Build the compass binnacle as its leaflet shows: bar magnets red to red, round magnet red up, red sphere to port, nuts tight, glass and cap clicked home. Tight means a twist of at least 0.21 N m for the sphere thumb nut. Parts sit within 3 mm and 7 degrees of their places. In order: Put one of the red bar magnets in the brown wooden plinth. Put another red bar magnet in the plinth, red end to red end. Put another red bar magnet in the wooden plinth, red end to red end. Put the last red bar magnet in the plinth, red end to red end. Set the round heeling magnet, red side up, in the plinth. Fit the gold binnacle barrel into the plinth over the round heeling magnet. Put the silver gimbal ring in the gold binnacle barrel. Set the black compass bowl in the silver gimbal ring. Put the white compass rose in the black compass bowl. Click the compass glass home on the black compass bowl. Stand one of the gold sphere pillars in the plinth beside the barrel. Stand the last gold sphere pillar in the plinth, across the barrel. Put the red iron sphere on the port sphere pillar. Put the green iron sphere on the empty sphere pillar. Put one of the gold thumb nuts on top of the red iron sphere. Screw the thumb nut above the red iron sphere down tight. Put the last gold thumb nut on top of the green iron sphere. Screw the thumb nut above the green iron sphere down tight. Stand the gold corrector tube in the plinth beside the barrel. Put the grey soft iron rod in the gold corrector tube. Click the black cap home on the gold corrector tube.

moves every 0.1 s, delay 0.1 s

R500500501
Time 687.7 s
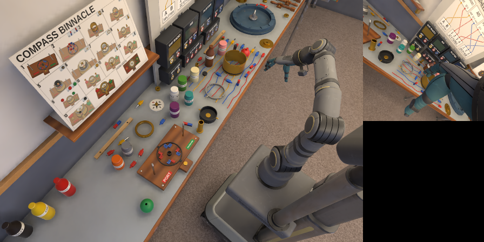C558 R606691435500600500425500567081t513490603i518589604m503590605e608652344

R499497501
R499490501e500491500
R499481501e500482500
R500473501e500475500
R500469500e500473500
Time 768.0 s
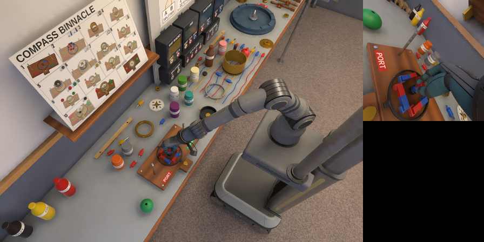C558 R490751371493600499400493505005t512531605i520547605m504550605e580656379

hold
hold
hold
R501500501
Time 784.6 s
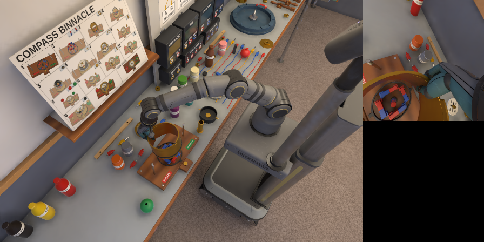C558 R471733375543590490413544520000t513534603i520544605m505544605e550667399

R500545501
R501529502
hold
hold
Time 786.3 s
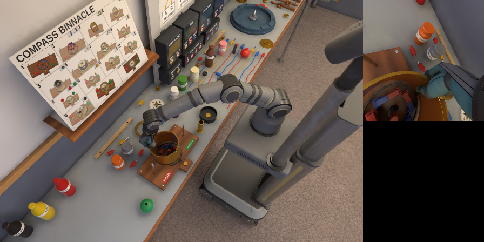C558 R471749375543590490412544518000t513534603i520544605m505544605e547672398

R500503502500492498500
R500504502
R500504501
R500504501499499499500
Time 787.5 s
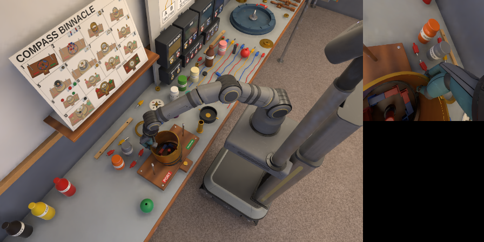C558 R471752376544590494411544512000t512534603i520543605m505544605e546673399

R508497500501500507500
R508496500502500509500
R507497501502501509500
R505498500502501508500
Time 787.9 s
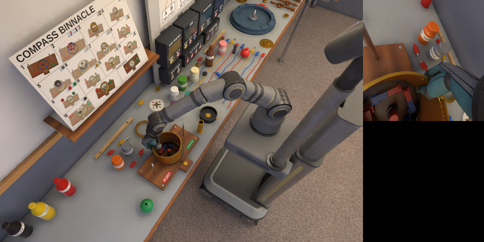C558 R473752376537593495408537512000t512534603i520543605m505544605e550668398

R503498500501501506500
hold
hold
R501498500500500500500
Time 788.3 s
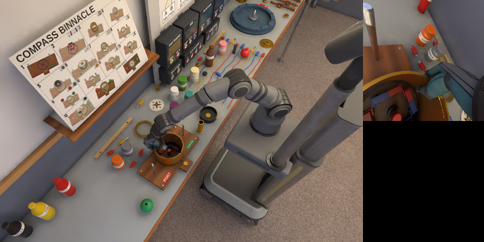C558 R474752375528596496405529514000t512534603i520543605m505544605e553664397

hold
hold
R501498501500500499500
R501497501
R501493501
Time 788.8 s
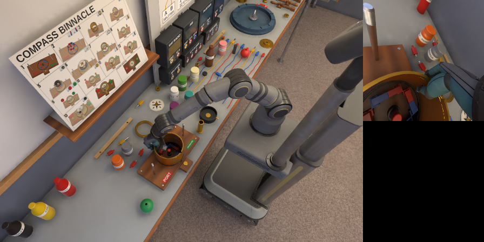C558 R474753375528596496405528514000t512533603i519543604m505543605e553664397

R500490501500500498500
R497489501499500493500
R493489501498499488500
R491490501497499485500
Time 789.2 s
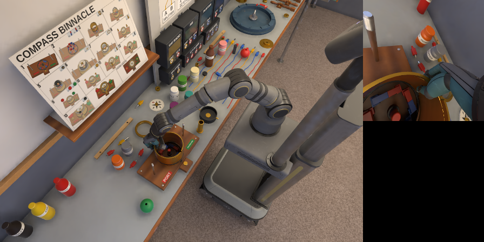C558 R473751375531595496406531514000t512533603i519543604m505544605e553664397

R491492501497499485500
R495494501498499489500
R498495501
hold
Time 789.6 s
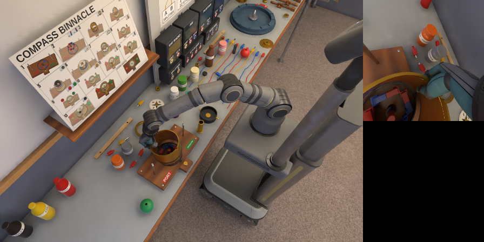C558 R471749375543590495411544512000t512533603i519543604m505543605e547672398

R501497501499500498500
hold
hold
R500499501499501499500
R500501501500503498500
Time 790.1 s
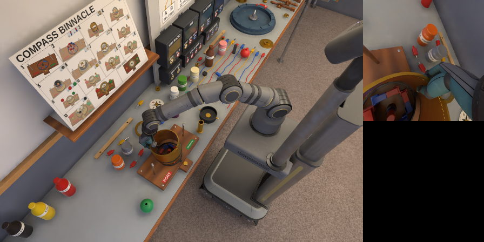C558 R471749375544590494411545512000t512533603i519543604m505544605e547673398

R500503501
R500504501
R500504501
R501504501
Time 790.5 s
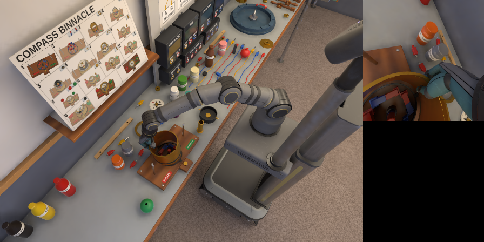C558 R470751375545589493412545514000t512533603i519543604m505543605e546674398

R501504501
R501502502
R502500503
R503499505
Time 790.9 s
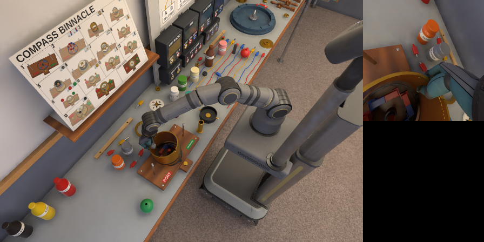C558 R470752375544589493412545514000t512533603i519543604m505543605e546675398

R504499505
R505499503499500500500
R507499500
R507496499500501503500
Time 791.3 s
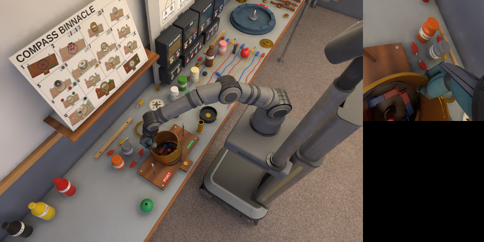C558 R471753376544590493412545514000t512533603i519543604m505544605e546674398

R508496499501501507500
R508496500502501510500
R507497500503500510500
R506497500502500509500
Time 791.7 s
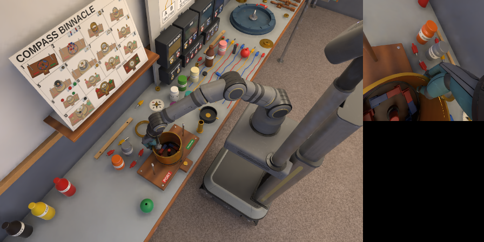C558 R473753376536593494408536515000t512533603i519543604m505544605e549668398

R504498499502501507500
hold
R501498500
R501498500500500500500
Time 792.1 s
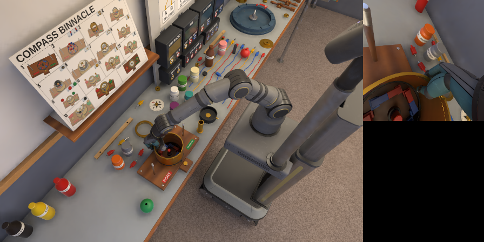C558 R474753375527596496405528517000t512533603i519543604m505543605e553664396

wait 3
R501494500
R500491500500500499500
R497489501499500494500
R493489501498499489500
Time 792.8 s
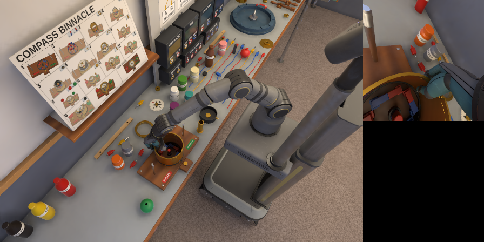C558 R474752375527596496405527517000t512533603i519543604m505543605e553663396

R490490502497499484500
R490491502496499483500
R493493502497499487500
hold
